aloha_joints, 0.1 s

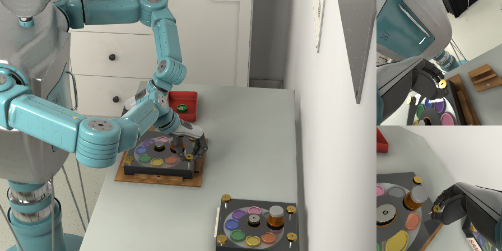R joints 95 29 -103 108 47 -60 71, 517 -49 61, -1 0 -100, 93 38 -1, 17, tips 14 31 124, 23 63 125, 6 63 124. L joints 98 24 -106 100 124 -77 -99, 350 77 63, 1 1 -100, 97 25 1, 27, tips 15 -26 125, 24 -68 126, 7 -68 125. Torso joints 270. Base. Camera 690 -1465 1150, -10 82 -57, 99 12 -1
[1.715, 0.423, -1.849, 1.746, 2.162, -1.350, -1.721, 0.28, 0.015, -0.026, 0.125, 0.024, -0.068, 0.126, 0.007, -0.068, 0.125, 1.661, 0.508, -1.797, 1.877, 0.822, -1.055, 1.238, 0.17, 0.014, 0.031, 0.124, 0.023, 0.063, 0.125, 0.006, 0.063, 0.124, 0.270, 0.000, 0.000, 0.000]

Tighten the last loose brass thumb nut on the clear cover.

[1.733, 0.587, -1.880, 1.891, 2.127, -1.060, -1.345, 0.29, 0.015, -0.025, 0.125, 0.024, -0.068, 0.126, 0.007, -0.069, 0.126, 1.616, 0.367, -1.748, 1.839, 0.769, -1.446, 1.711, 0.02, 0.018, 0.045, 0.120, 0.022, 0.055, 0.123, 0.006, 0.057, 0.123, 0.271, 0.000, 0.000, 0.000]
